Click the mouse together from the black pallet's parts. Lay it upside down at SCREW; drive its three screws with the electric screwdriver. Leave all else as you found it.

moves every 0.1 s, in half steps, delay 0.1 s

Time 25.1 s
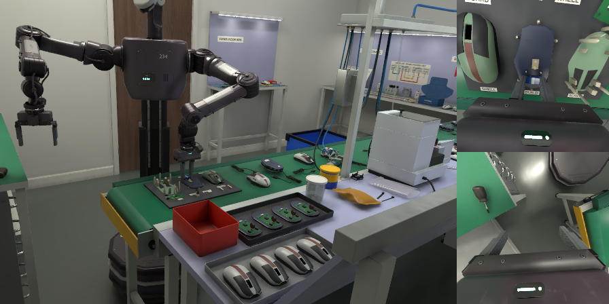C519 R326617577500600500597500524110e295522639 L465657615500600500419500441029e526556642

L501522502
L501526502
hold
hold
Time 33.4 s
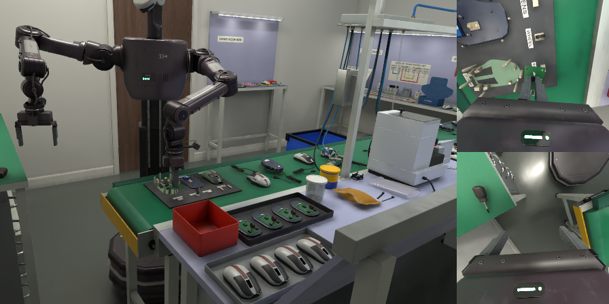C519 R326617577500600500597500524110e295521639 L459647571504600497537495407008e503553625

L517488549501440502500e527478509
L521498558502428503500e533484514
L521500562502424503500e536490519
L520500561502424503500e541496526
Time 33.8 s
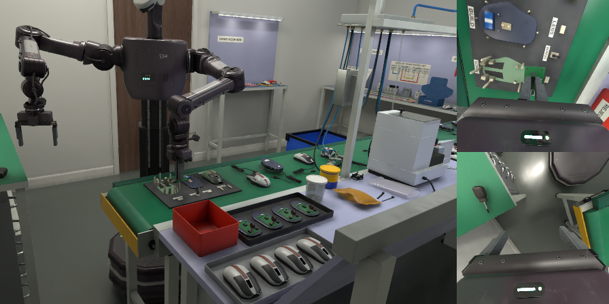C519 R326617577500600500597500524110e295521639 L463644580503600499572497431008e511549628

L519498559500424504500e538494526
L520500561499422503500e537498528
L522498560499422503500e539508534
L519500559500426504500e539514539
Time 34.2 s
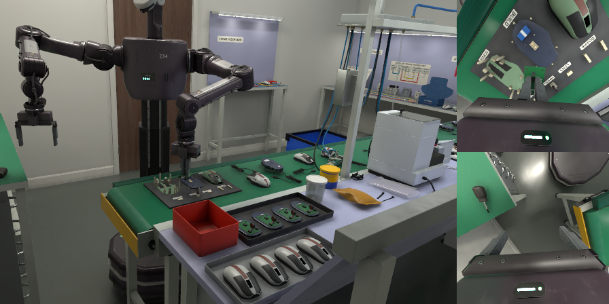C519 R326617577500600500597500524110e295521639 L467644593501600500598499482008e521548635

L520502556499428503500
L516510547499442503500
L511522528499462503500
L507528515500476500500
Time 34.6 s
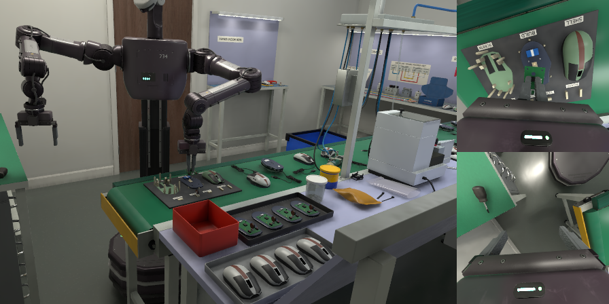C519 R326617577500600500597500524110e295522639 L471645604498600500594502533008e529551643

L502528506500480500500
L499526503500480500500
L501524502500478500500
L501518502500480500500e495524503
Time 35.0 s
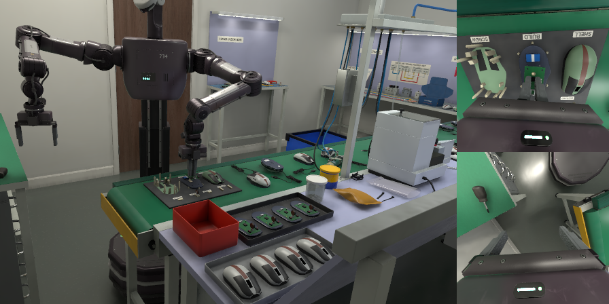C519 R326617577500600500597500524110e295522639 L471651606498600500587502549008e529555645

L501512502500486500500e498534511
L501508502498492501500e499532513
Le500516507
hold
